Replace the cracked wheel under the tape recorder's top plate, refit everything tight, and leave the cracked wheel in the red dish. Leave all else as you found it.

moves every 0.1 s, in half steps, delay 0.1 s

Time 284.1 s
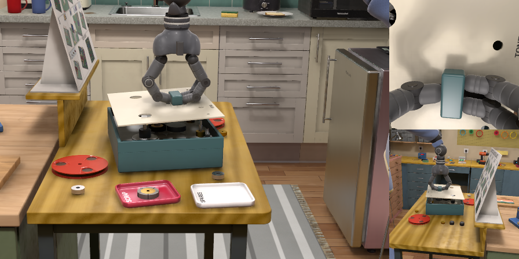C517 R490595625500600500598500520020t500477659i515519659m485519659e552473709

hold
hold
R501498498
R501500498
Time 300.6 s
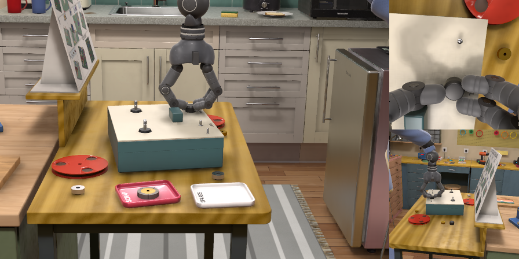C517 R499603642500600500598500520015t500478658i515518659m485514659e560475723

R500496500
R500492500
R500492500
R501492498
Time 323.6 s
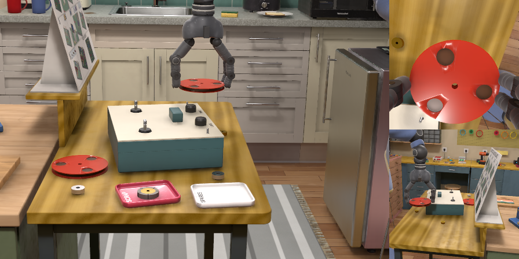C517 R504592681500600500598500521117t500430677i515569678m485569678e586481749

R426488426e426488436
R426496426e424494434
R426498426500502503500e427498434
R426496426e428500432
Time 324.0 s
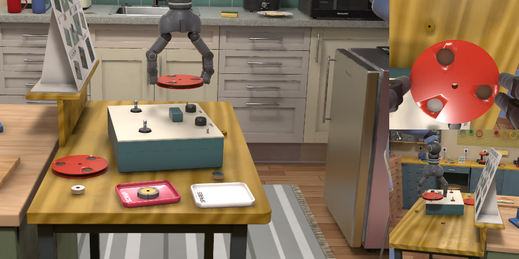C517 R489588666501600500598499521117t500430677i515569678m485569678e570477735

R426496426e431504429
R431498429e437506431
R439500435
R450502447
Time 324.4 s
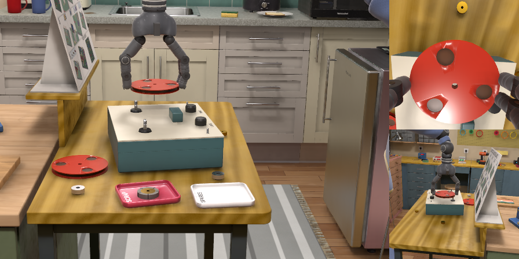C517 R473588651501600500598499520117t500430677i515569678m485569678e556476719

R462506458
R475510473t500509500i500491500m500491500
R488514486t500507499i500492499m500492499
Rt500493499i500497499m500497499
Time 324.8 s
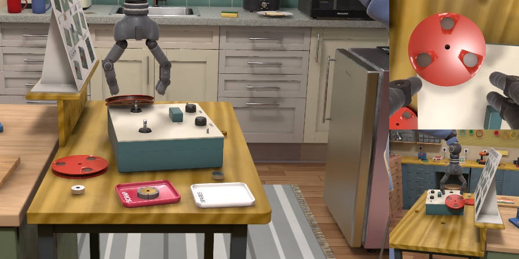C517 R465590642500600500598500520090t500445678i515557679m485557679e548478710

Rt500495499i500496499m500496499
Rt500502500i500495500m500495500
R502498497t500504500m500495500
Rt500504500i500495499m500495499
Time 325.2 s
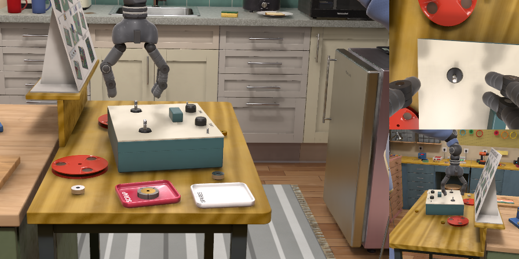C517 R464591642500600500598500520085t500443677i515551678m485551678e547479710

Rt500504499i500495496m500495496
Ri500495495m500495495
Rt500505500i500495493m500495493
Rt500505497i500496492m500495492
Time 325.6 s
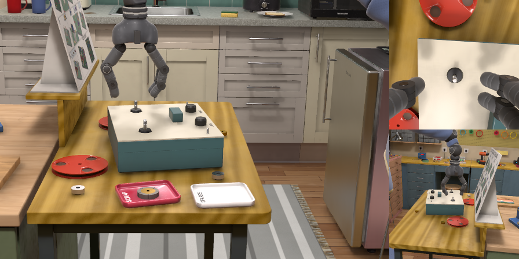C517 R464591642500600500598500520072t500449676i515544675m485544675e547479710

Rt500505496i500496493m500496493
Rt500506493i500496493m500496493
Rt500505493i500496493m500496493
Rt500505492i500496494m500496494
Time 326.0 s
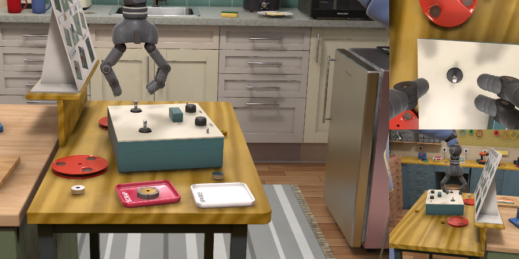C517 R464591642500600500598500520060t500455672i515538666m485538666e547479710

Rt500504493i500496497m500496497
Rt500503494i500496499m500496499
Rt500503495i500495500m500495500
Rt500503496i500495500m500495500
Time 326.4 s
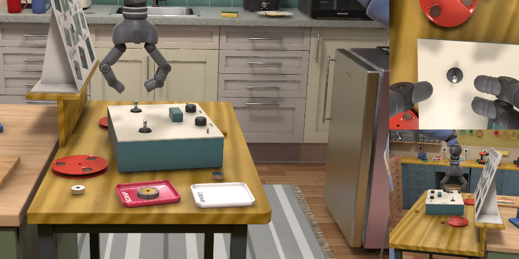C517 R464591642500600500598500520048t500462663i515533660m485532660e547479710

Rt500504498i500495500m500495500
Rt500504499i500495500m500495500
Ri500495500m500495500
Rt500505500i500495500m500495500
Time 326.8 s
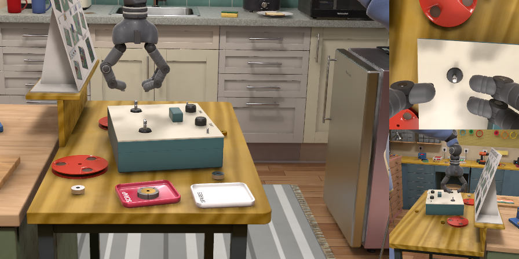C517 R464591642500600500598500520038t500466659i515527660m485527660e547479710

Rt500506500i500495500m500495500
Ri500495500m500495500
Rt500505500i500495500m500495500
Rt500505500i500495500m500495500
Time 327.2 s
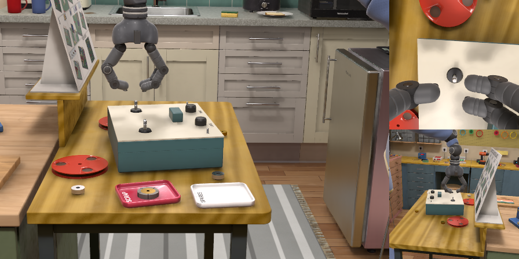C517 R464591642500600500598500520026t500472659i515521660m485521660e547479710

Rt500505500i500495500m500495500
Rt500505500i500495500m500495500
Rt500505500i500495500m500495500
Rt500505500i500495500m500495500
